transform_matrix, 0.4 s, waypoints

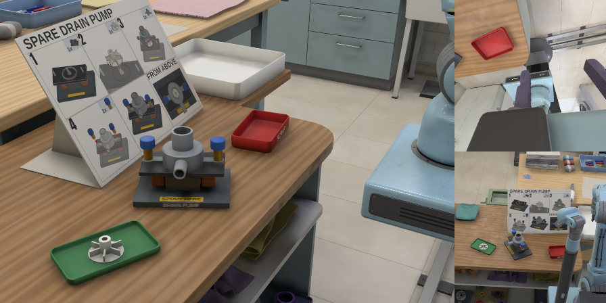R 469 -35 275, 0 0 -100, 0 -100 0, 72. Camera -48 1151 547, 43 -78 -46, -87 -49 1
matrix: 1.000 0.000 0.000 0.469 0.000 -1.000 0.000 -0.035 0.000 0.000 -1.000 0.275; gripper: 0.072

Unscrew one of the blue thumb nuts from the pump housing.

matrix: 0.997 -0.079 0.000 0.467 -0.079 -0.997 0.001 -0.021 0.000 -0.001 -1.000 0.272; gripper: 0.040
